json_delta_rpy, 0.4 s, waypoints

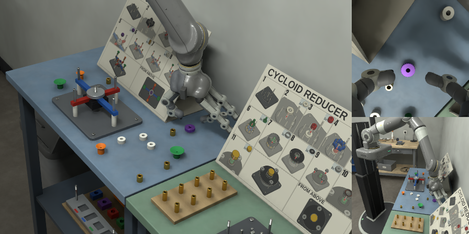R 687 -5 44, 13 9 -99, 81 -58 5, 49, tips 0 -37 159, 30 124 157, 0 35 162, -30 124 157. Camera 224 -1316 962, 25 80 -55, 96 -27 5

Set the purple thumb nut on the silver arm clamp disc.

{"arm": {"position": {"x": -1.2, "y": 1.2, "z": -39.3}, "grip": 0.26, "thumb": {"thumb_x": 0.0, "thumb_y": 5.7, "thumb_z": -1.7}, "index": {"index_x": 0.0, "index_y": -0.2, "index_z": 0.2}, "middle": {"middle_x": 0.0, "middle_y": -5.3, "middle_z": -1.3}, "ring": {"ring_x": 0.0, "ring_y": -0.3, "ring_z": 0.1}}}
